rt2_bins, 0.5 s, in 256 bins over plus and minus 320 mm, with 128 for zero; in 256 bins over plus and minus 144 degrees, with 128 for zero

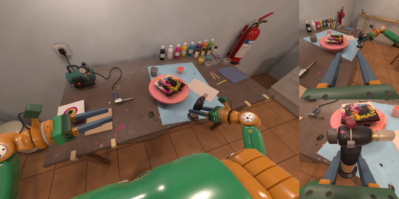R 344 -346 103, 72 33 -61, 31 -94 -13, 37. L 335 67 272, 26 -93 -28, -92 -32 23, 41. Camera 123 -23 585, 59 -18 -79, -29 -96 0

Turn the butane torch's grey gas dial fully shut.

0 133 173 136 135 140 131 168 134 116 130 136 139 137 124
